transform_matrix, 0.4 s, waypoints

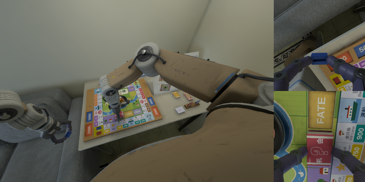R 386 -62 43, 0 0 -100, -97 22 0, 39, tips 0 -28 146, 0 27 146. L 387 229 106, 0 0 -100, 75 -67 0, 24, tips 0 21 145, 0 -20 147. Base. Camera 87 -36 640, 55 -31 -78, -49 -87 0
right matrix: -0.224 -0.975 -0.003 0.386 -0.975 0.224 0.003 -0.062 -0.002 0.004 -1.000 0.043; gripper: 0.039; thumb: 0.000 -0.028 0.146; index: 0.000 0.027 0.146
left matrix: 0.665 0.747 0.003 0.387 0.747 -0.665 -0.001 0.229 0.001 0.003 -1.000 0.106; gripper: 0.024; thumb: 0.000 0.021 0.145; index: 0.000 -0.020 0.147
base: 0.000 0.000 0.000

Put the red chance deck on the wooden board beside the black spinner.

right matrix: -0.232 -0.973 -0.004 0.386 -0.973 0.232 0.002 -0.062 -0.001 0.005 -1.000 0.037; gripper: 0.024; thumb: 0.000 -0.016 0.143; index: 0.000 0.011 0.141
left gripper: 0.010; thumb: 0.000 0.011 0.142; index: 0.000 -0.005 0.141
base: 0.000 0.000 0.001
